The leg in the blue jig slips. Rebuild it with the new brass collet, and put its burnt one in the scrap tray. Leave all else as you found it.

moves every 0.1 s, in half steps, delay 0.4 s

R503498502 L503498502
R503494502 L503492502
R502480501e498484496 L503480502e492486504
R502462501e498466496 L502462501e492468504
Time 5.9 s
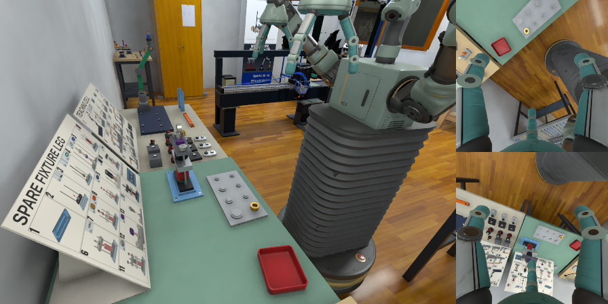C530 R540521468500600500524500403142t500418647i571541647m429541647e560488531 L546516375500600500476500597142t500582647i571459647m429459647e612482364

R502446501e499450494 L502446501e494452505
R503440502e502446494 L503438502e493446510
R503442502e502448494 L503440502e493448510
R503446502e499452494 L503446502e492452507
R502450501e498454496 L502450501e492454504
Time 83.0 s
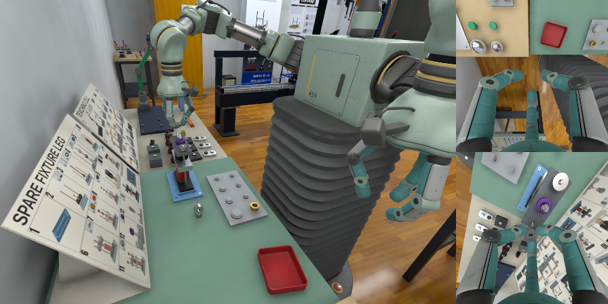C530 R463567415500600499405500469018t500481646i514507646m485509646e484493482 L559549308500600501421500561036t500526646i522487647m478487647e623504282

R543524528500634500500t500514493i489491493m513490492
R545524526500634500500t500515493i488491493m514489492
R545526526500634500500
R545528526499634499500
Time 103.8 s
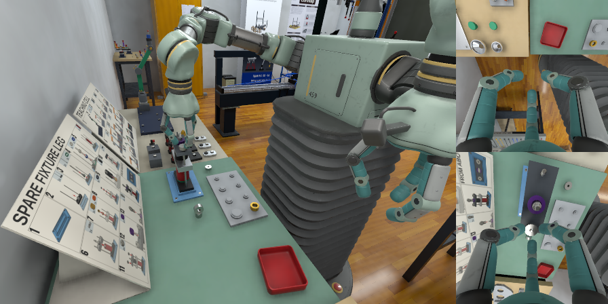C530 R471575393497600507599504484027t500478647i519511647m481511646e482503458 L559549308500600501421500561036t500526646i522487647m478487647e623504282

R500514503496638510500
R500516503496628510500
R500510503497590506500
hold
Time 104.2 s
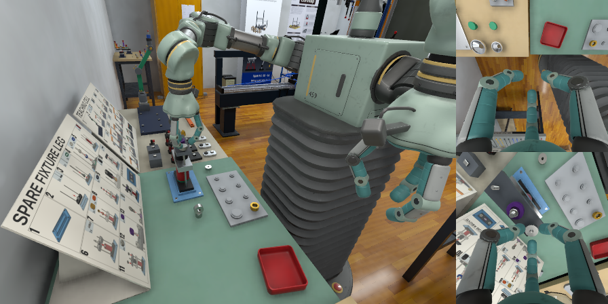C530 R471575393497600507552508415027t500478647i519511647m481511646e481506458 L559549308500600501421500561036t500526646i522487647m478487647e623504282

R503500503499512501500
R503498503
hold
Rt500505500i496498500m503498500
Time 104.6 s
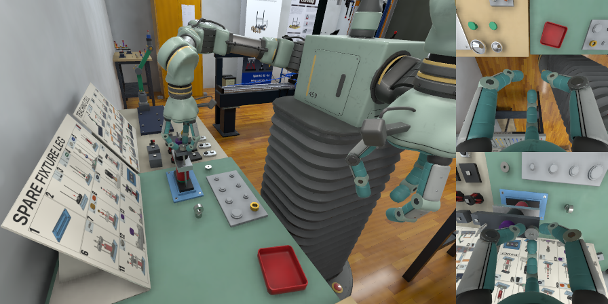C530 R471578393497600507485507401027t500478647i519511647m481511646e480511458 L559549308500600501421500561036t500526646i522487647m478487647e623504282

Rt500506500i496497500
Ri495497500m504498500
Rt500503499i497498499m503498499
Rt500507496i492496495m508495495
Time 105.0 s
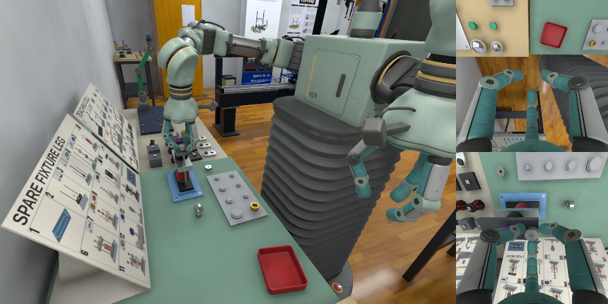C530 R471578393497600507483506402027t500479647i519511647m482511646e480511459 L559549308500600501421500561036t500526646i522487647m478487647e623504282

Rt500510494i489493493m512492493
R501498501501492499500i490494494
R501496501501456496500t500509496
R501496501503412494500
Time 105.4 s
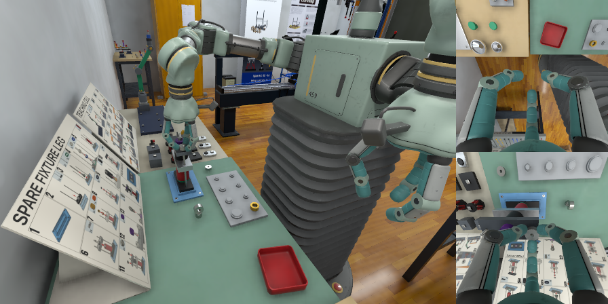C530 R471578393497600507483506402020t500483647i515509646m484510646e480511459 L559549308500600501421500561036t500526646i522487647m478487647e623504282

R500496503503382492500m512494494
R501496501503372492500
R501496501504370490500t500511494i489495494m513493493
R501496501504370490500t500513494i487494493m514492493
